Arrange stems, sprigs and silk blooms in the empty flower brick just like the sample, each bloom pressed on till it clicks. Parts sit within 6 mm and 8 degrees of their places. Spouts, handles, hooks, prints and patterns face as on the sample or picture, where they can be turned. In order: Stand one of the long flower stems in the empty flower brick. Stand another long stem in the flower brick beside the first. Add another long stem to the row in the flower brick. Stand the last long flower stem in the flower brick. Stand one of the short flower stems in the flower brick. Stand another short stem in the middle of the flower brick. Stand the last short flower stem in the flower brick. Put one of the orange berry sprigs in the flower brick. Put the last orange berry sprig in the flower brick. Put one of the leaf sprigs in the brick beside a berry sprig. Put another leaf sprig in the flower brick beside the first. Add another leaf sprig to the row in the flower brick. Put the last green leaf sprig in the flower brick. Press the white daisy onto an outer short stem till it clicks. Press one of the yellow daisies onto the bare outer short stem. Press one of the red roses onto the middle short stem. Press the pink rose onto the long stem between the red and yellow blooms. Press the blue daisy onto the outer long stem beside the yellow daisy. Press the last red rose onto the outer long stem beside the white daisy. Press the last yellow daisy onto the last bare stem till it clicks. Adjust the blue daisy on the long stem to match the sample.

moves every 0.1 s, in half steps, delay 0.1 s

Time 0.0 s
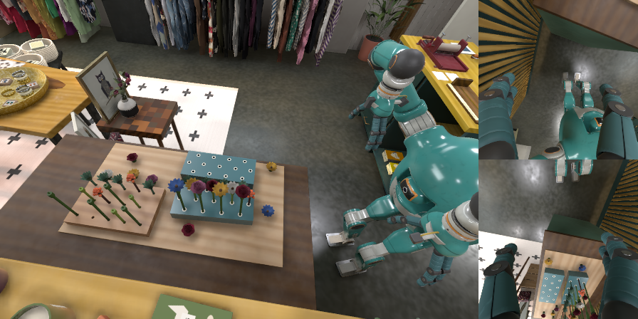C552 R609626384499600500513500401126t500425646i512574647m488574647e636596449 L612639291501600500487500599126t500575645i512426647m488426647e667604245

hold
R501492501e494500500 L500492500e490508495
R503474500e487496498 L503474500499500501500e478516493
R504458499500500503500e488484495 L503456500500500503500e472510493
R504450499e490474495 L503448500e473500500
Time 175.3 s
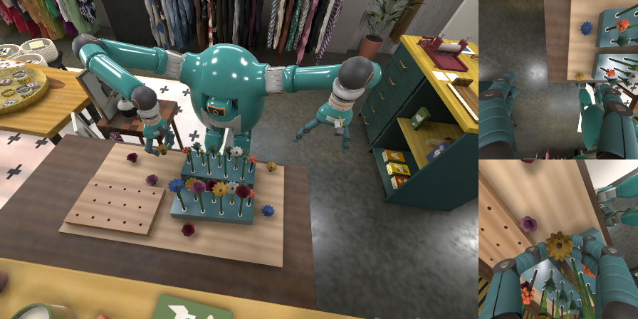C552 R435663389500600499554501584033t500475645i512526646m488525646e377597438 L568625366501600500402501519126t500575645i512426647m488426647e607600421

R582442526500468500500
R587444522501470499500e555466477
R592456509501474499500
R597474494500480500500
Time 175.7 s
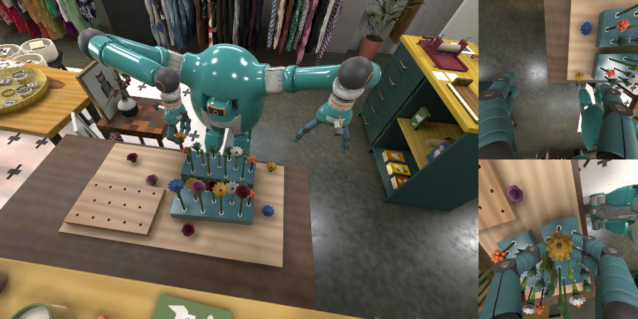C552 R452652394500600499535501594032t500475645i512525646m488525646e387590433 L568625366501600500402501519126t500575645i512426647m488426647e607600421

R590496481500486500500
R576516474
R548526481499498499500
R522524491
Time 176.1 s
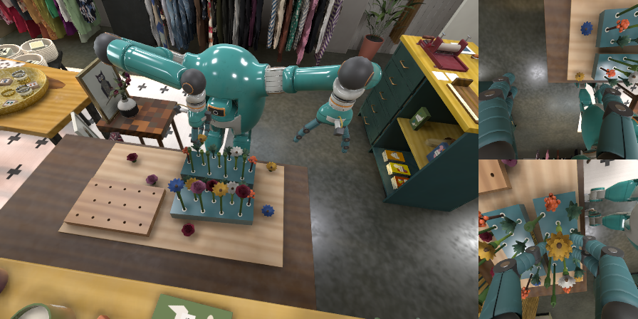C552 R471650391500600500524500597032t500476645i512525646m488525646e404588424 L568625366501600500402501519126t500575645i512426647m488426647e607600421

R506514497
hold
hold
hold
hold
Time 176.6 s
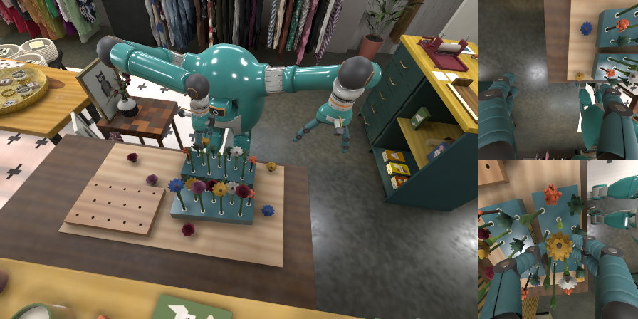C552 R474653390500600499524501597032t500476645i512525646m488525646e406590422 L568625366501600500402501519126t500575645i512426647m488426647e607600421

R490508504
R480518507
R480528507
R487532506
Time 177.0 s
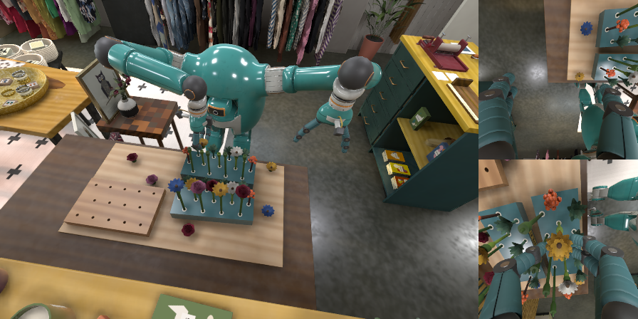C552 R471656391501600499524501597032t500476645i512525646m488525646e404590422 L568625366501600500402501519126t500575645i512426647m488426647e607600421

R494526503e496506498
R499518501e500500500
hold
R500502500
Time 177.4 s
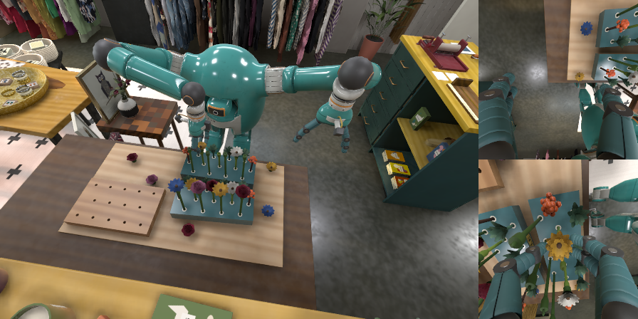C552 R470661392500600499524501597032t500476645i512525646m488525646e402592422 L568625366501600500402501519126t500575645i512426647m488426647e607600421

hold
hold
R504502499t500508498i500492498m500494499
R507504496t500503499i500497499m500498499
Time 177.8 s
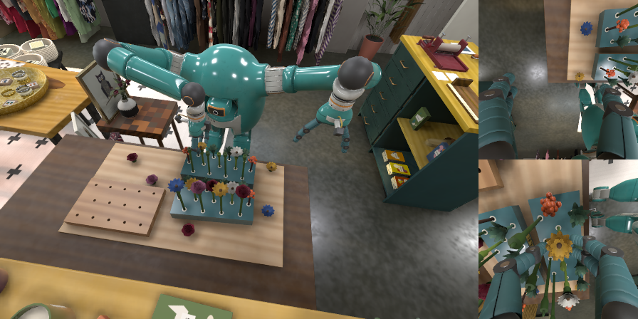C552 R470661391501600499524501597032t500476645i512525646m488525646e402592422 L568625366501600500402501519126t500575645i512426647m488426647e607600421

Rt500499500i500501500m500501500
Rt500498500i500502500m500502500
Rt500497500i500503500m500503500
Rt500496500i500504500m500504500
R501500499t500488500i500511500m500511500
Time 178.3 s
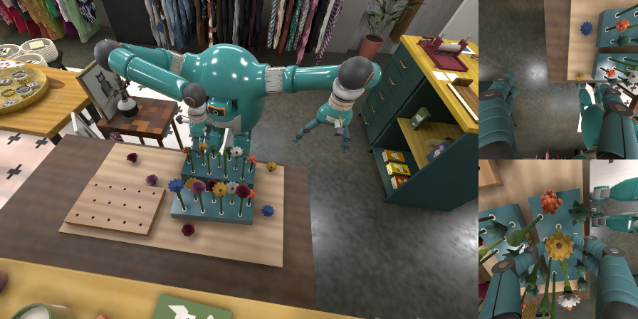C552 R471662391500600499524501597037t500473645i512527646m488526646e403592422 L568625366501600500402501519126t500575645i512426647m488426647e607600421

R501496499t500490500i500508500m500509500
R500480500t500493500i500506500
R499464496
R494468478
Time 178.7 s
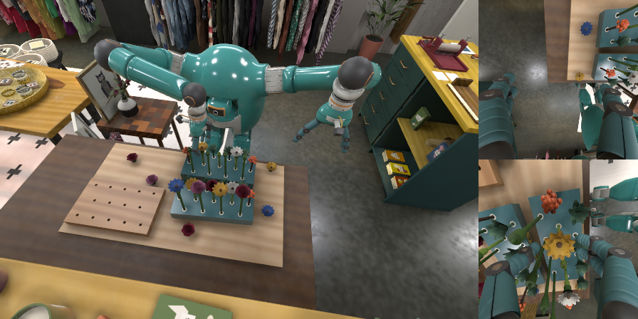C552 R471661391500600499524501597056t500463645i512536646m488535646e403591422 L568625366501600500402501519126t500575645i512426647m488426647e607600421

R489484461
R489498458
R492506467
R495512483
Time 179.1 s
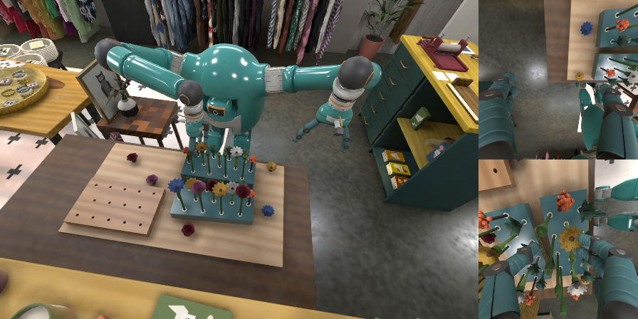C552 R469656384501600499524501597058t500462645i512537646m488537646e404592421 L568625366501600500402501519126t500575645i512426647m488426647e607600421

R499516496
R500518500
R499524499
R499530496i500501501m500501501
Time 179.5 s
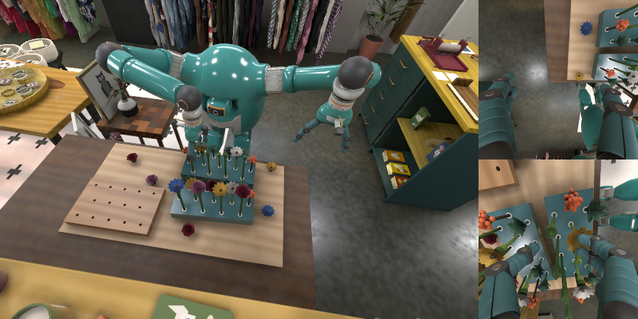C552 R469658382501600499524501597057t500462645i512536646m488536646e404593420 L568625367501600500402501519126t500575645i512426647m488426647e607600421

R499534496
R497536497m500503502
R496532498i500504503
R496518501m500505503
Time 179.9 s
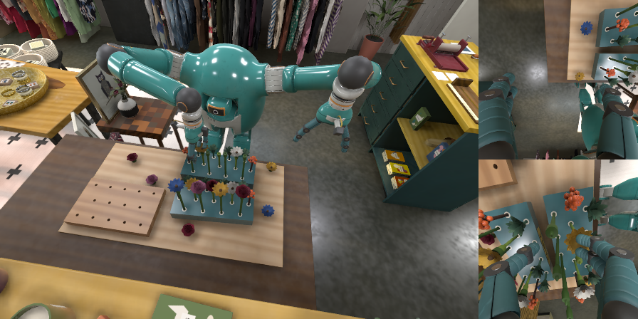C552 R469658382502600501524499597056t500462645i512535644m488534645e404594419 L568625367501600500402501519126t500575645i512426647m488426647e607600421

R497504503i500505504
R500494503i500505504m500505503
R500488506
R504488523m500499500
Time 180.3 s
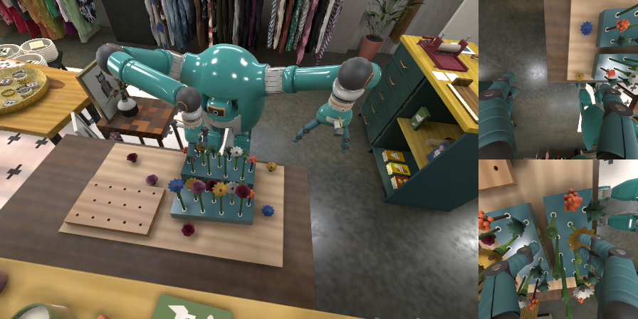C552 R469658382501600501524499597060t500462645i512539648m488539648e404594420 L568625366501600501402501519126t500575645i512426647m488426647e607600421

R509490537i500498499m500497499
R512500540i500497498e498482513
R510510534t500504500i500498498m500496499
R505524520t500505500i500494498m500494499
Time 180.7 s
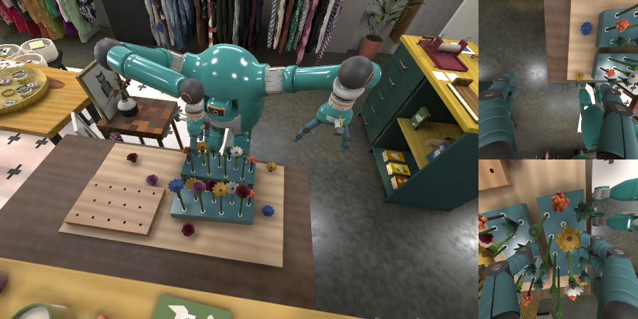C552 R470656388500600499524501597059t500462645i512539648m488538647e403591422 L568625366501600500402501519126t500575645i512426647m488426647e607600421

R500536506i500495499
R500528500t500505500i500495500m500495500
Rt500505500i500495500m500495500
Rt500505500i500495500m500495500
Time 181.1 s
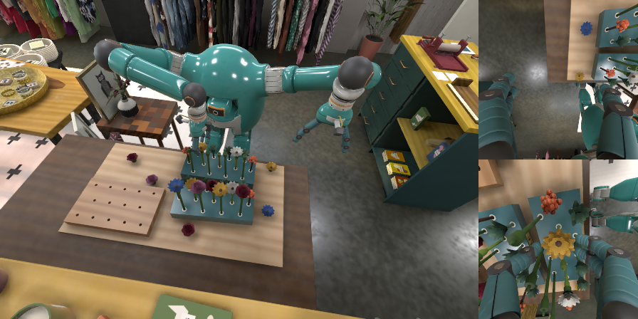C552 R471661391500600499524501597050t500466645i512534646m488533646e403592421 L568625366501600500402501519126t500575645i512426647m488426647e607600421

R500502500t500505500i500495500m500495500
Rt500499500i500501500m500495500
Rt500499500i500501500m500495500
Rm500495500
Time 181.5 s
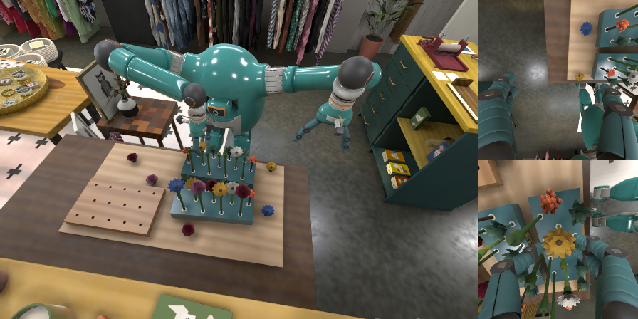C552 R471662391501600499524501597042t500470646i512531647m488527647e403592421 L568625366501600500402501519126t500575645i512426647m488426647e607600421

R500498500501500501500m500499500
R504486499501500504500t500505499i500497499m500498499
R510472496501500507500t500509498i500494499m500496499
R511468498501500507500t500511498i500492499m500493498
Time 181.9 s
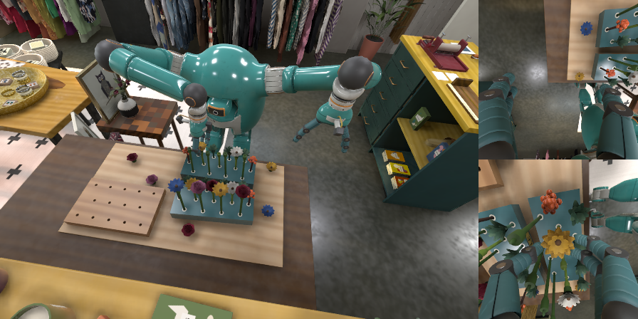C552 R471661391499600499524501597042t500469645i512531646m488525647e404592421 L568625366501600500402501519126t500575645i512426647m488426647e607600421

R509474498503500506500t500509498
R504486499t500509498i500492499m500491498
R501494499t500509498
hold
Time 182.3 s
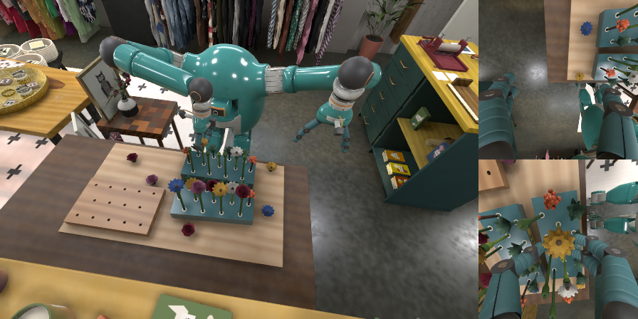C552 R473655390495600501524500597037t500472645i512529646m488524646e408589421 L568625366501600500402501519126t500575645i512426647m488426647e607600421

hold
hold
R499516501
R496530501500500497500t500507499i500495499m500495499
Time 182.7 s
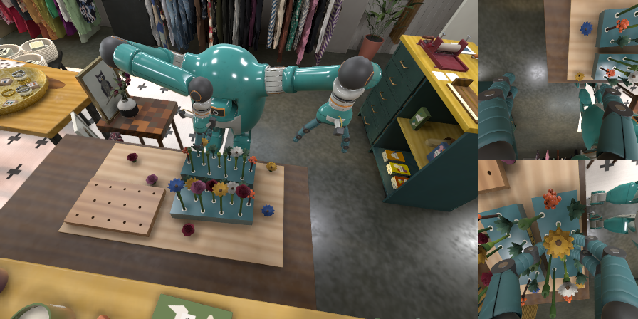C552 R473655390495600501524500597035t500473645i512528646m488523646e408589421 L568625366501600500402501519126t500575645i512426647m488426647e607600421

R496534501502500496500t500502500i500499500m500498500
R497528503502500496500t500499500i500501500m500501500
R499518501t500497500i500503500m500502500
Rt500496500i500504500m500504500
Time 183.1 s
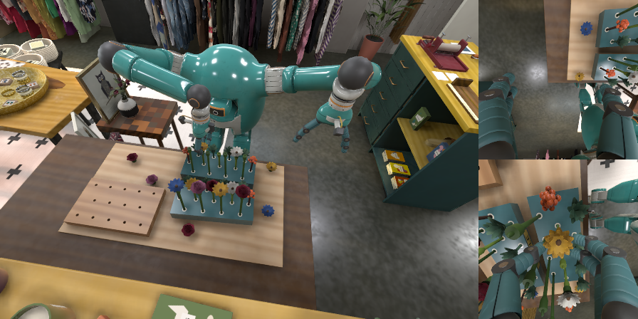C552 R473662391498600502524499597037t500472645i512529647m488524647e406592420 L568625366501600500402501519126t500575645i512426647m488426647e607600421

R501502501t500496500i500505500m500505500
Rt500492500i500508500m500512500
Rt500493500i500505500
R500496500
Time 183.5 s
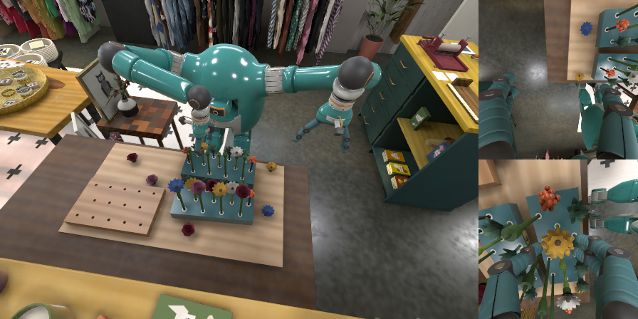C552 R473662391498600501524499597051t500466645i512535647m488532647e406593420 L568625366501600500402501519126t500575645i512426647m488426647e607600421

R500480500
R497464503
R478458523t500499500m500501500
R457460544
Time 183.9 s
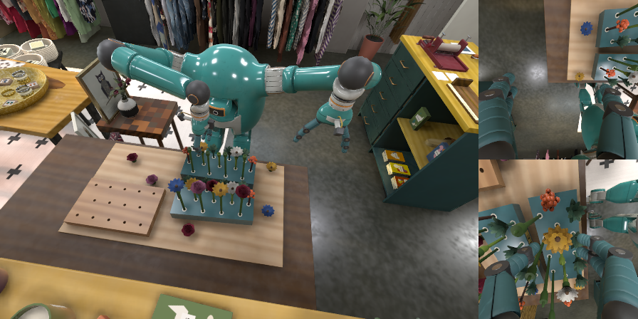C552 R472658391498600501524499597057t500462645i512537646m488536647e406591421 L568625366501600500402501519126t500575645i512426647m488426647e607600421

R432472556499500499500e428480554
R414488556e415490564
R403502544
R398514530
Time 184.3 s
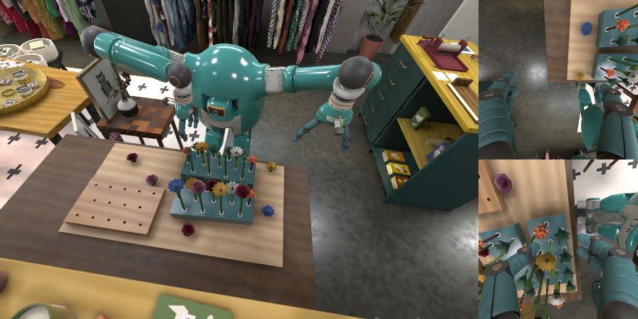C552 R458652402498600500524500597058t500462645i512537646m488537647e391587432 L568625366501600500402500519126t500575645i512426647m488426647e607600421

R396524516501500499500
R396532505
R397538493500500500500
R399540486e449534554
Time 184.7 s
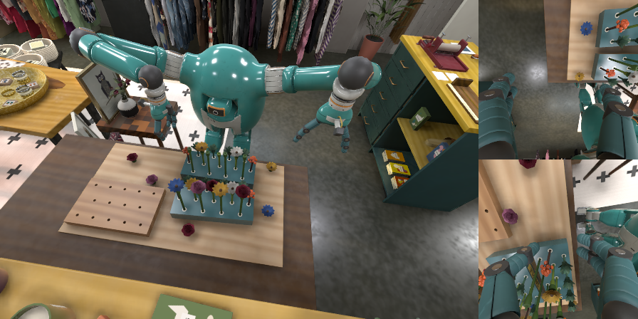C552 R433658406499600500524500597058t500462645i512537646m488537647e373595446 L568625366501600500402500519126t500575645i512426647m488426647e607600421

R400542482e461528549
R402544481
R402546481497500500500
R403546485
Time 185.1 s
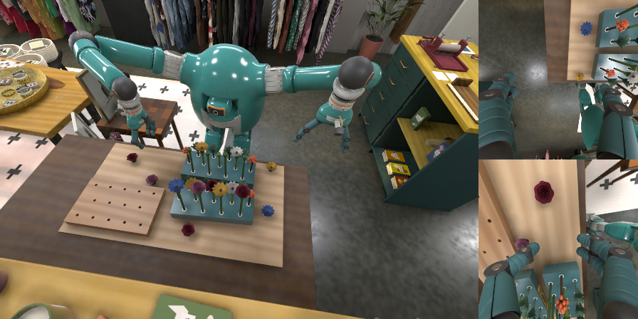C552 R411668402499600500524500597058t500462645i512537646m488537647e363602457 L568625366501600500402500519126t500575645i512426647m488426647e607600421

R410546492
R424548499
R453542502
R479530503500500500500
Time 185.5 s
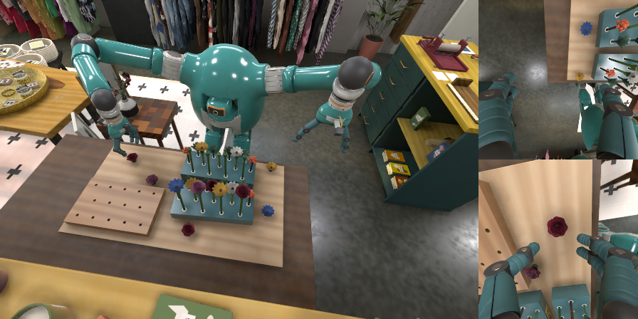C552 R392678401500600500524500597058t500462645i512537646m488537647e357609466 L568625366501600500402501519126t500575645i512426647m488426647e607600421

R494516503
hold
hold
hold
hold
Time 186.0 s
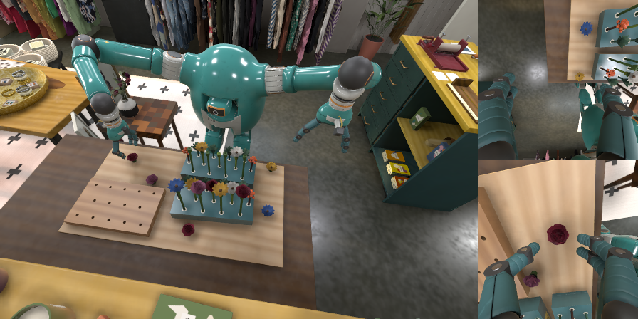C552 R391681401500600500524500597058t500462645i512537646m488537647e357610467 L568625366501600500402501519126t500575645i512426647m488426647e607600421

hold
R500516497
R499534496
R499548499
R500554500t500504500i500496500m500496500e501506489
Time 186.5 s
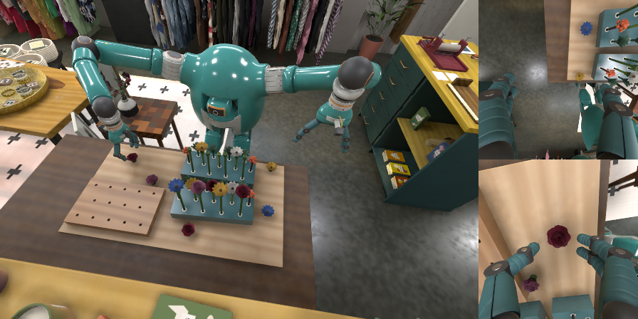C552 R391685401500600500524500597058t500462645i512537646m488537647e357611466 L568625366501600500402501519126t500575645i512426647m488426647e607600421

R501546501t500505500i500495500m500495500
R500530500499500501500t500505500i500495500m500495500
R499516501t500505500i500495500m500495500
R500504500t500505500i500495500m500495500
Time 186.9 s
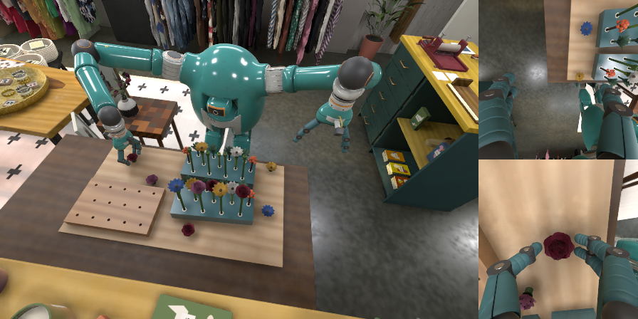C552 R391695401499600499524501597049t500466645i512532647m488532647e357612463 L568625366501600500402501519126t500575645i512426647m488426647e607600421

Rt500505500i500495500m500495500
Rt500505500i500495500m500495500
Rt500502500i500498500m500498500
Rt500507498i500495499m500495499
Rt500512497i500491498m500491498
Rt500514496i500490497m500490497
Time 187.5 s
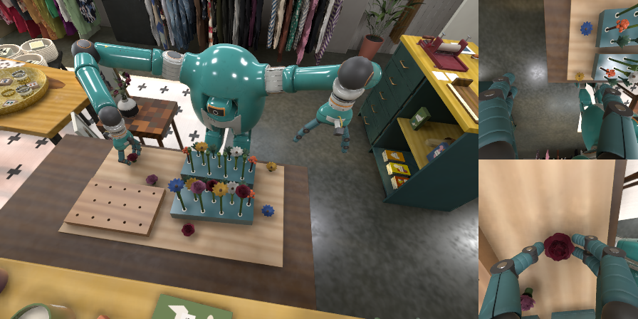C552 R391695401499600499524501597042t500470646i512529647m488529647e357613463 L568625366501600500402501519126t500575645i512426647m488426647e607600421

Rt500514496i500489497m500489497
hold
R500498500
R501484499m500490498
R509468498
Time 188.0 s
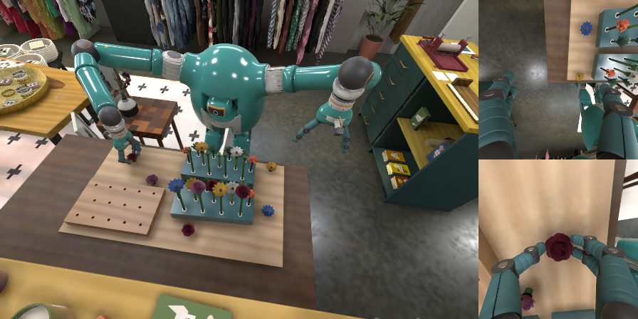C552 R391695401499600499524501597036t500473645i512526646m488526646e357613463 L568625366501600500402501519126t500575645i512426647m488426647e607600421

R536452498
R564444496
R580442496
R585444493e525470459
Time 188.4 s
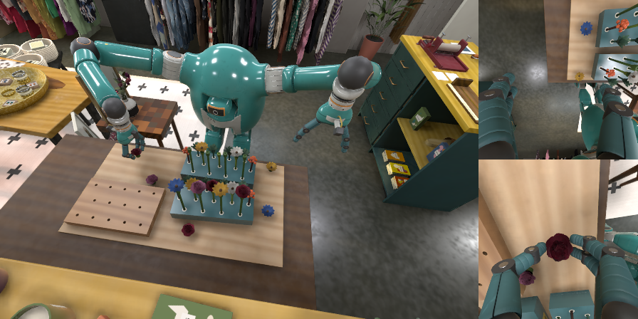C552 R400683400499600499524501597034t500474645i512525646m488525646e358610461 L568625366501600500402501519126t500575645i512426647m488426647e607600421

R588446493
R587448495t500512497i500491498m500490498
R588446493
R589446495
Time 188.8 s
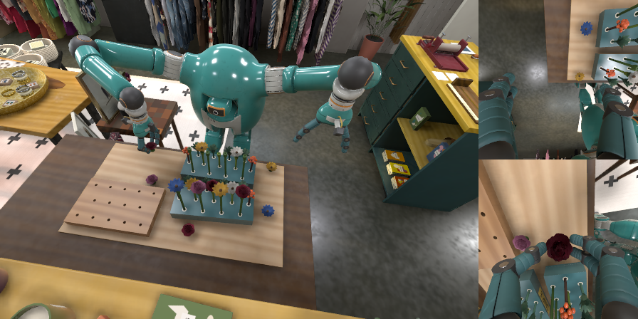C552 R420671399499600499524501597033t500475645i512525646m488525646e365604451 L568625366501600500402501519126t500575645i512426647m488426647e607600421

R589448495e551464452
R589448495e558460453
R589450495e563464454
R591452493e566466457
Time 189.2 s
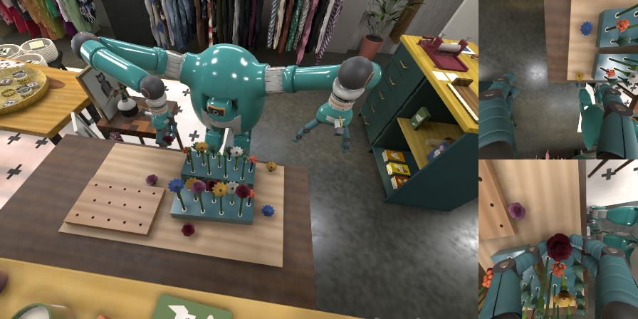C552 R440659398499600499524501597032t500475645i512525646m488525646e376596440 L568625366501600500402501519126t500575645i512426647m488426647e607600421

R591456491
R594458488
R597468485
R596474481
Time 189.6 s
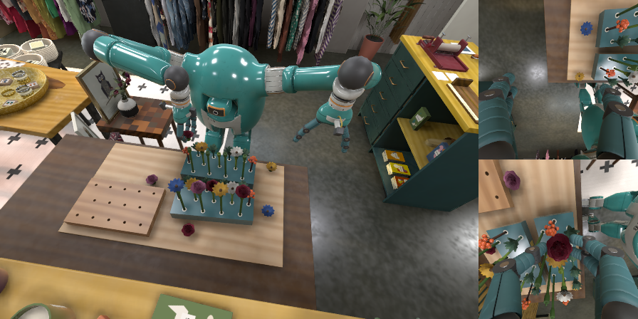C552 R461650396499600499524501597032t500475645i512525646m488525646e391589430 L568625366501600500402501519126t500575645i512426647m488426647e607600421

R598486477
R596500472e591494467
R588514472
R574522474
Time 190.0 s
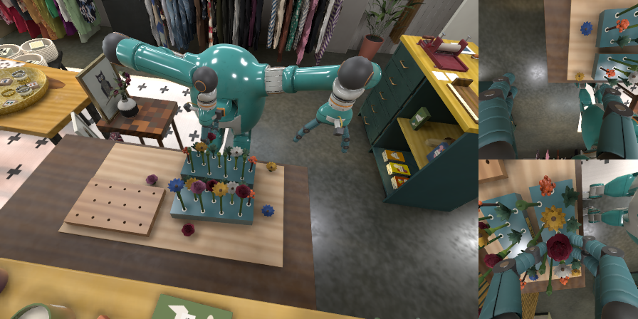C552 R482648391500600500524500597032t500475645i512525646m488524646e411587422 L568625366501600500402501519126t500575645i512426647m488426647e607600421

R546528483
R522524491
R506514497
hold
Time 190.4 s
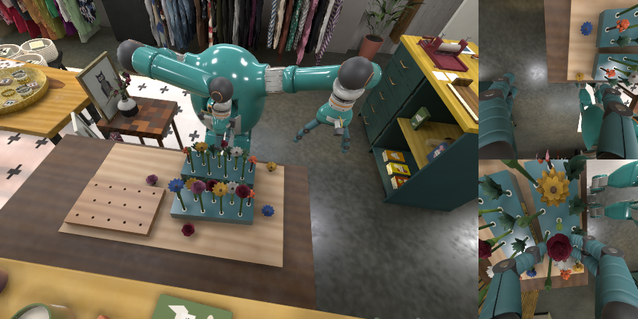C552 R491653387500600500524500597032t500475645i512525646m488524646e422590417 L568625366501600500402501519126t500575645i512426647m488426647e607600421

hold
hold
hold
R490508504
R483518508
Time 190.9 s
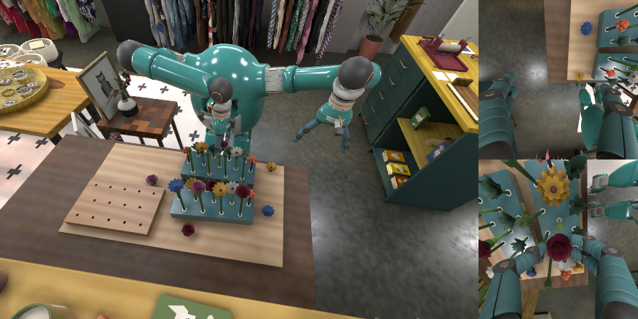C552 R491654387500600499524501597032t500475645i512525646m488524646e422590417 L568625366501600500402501519126t500575645i512426647m488426647e607600421

R483526508
R490530507
R496526504
R500518500
